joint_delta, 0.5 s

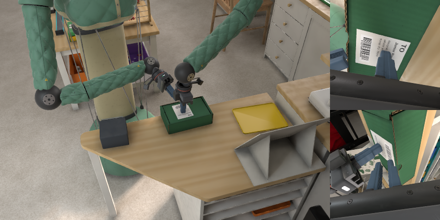R joints 26 17 -90 112 -39 -80 1, 488 183 95, 88 23 -41, -44 6 -90, 13. L joints 72 47 -114 117 59 -61 -18, 566 180 77, 2 -6 -100, 99 -13 3, 0. Torso joints 817. Camera 1492 -291 1068, -67 28 -69, 42 91 -5

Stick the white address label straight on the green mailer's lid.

R495554533667622416440540 L508496495518487465524532 T502
